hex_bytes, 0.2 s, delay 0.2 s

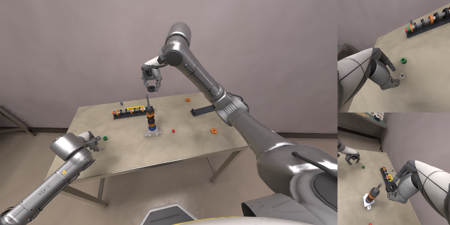R -78 314 468, -6 100 -8, -83 -1 55, 20, tips 15 26 134, 17 76 135, 7 48 68, -11 47 60. L -394 595 323, 7 100 5, 55 0 -84, 16, tips 15 -28 135, 17 -73 135, 6 -47 80, -11 -44 71. Base. Camera 1403, 0 72 70, 100 0 0

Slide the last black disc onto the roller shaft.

8B5802818800800800F35800800800800800800800800800800800800800800800800800800D7C800800800800800800800800800800800800800800800
